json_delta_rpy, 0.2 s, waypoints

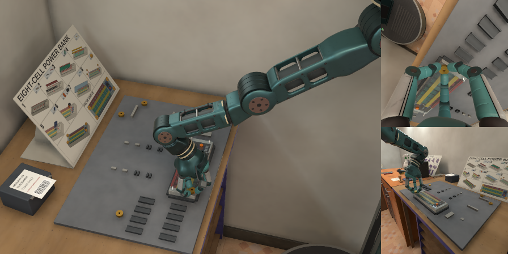R 501 182 58, 0 0 -100, 99 15 0, 16, tips 0 -17 153, 14 8 152, -14 8 152. Base. Camera 182 1149 1267, 23 -69 -68, -95 -31 0

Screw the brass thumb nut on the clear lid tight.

{"arm": {"position": {"x": -0.3, "y": 0.0, "z": 0.7}, "rotation": {"roll": 0.2, "pitch": -0.4, "yaw": -54.4}, "grip": 0.01, "thumb": {"thumb_x": 0.0, "thumb_y": 12.5, "thumb_z": -5.5}, "index": {"index_x": -8.9, "index_y": -7.5, "index_z": -5.5}, "middle": {"middle_x": 10.2, "middle_y": -8.3, "middle_z": -6.3}}, "base": {"forward": 0.4, "left": 0.0, "turn_left": 0.0}}
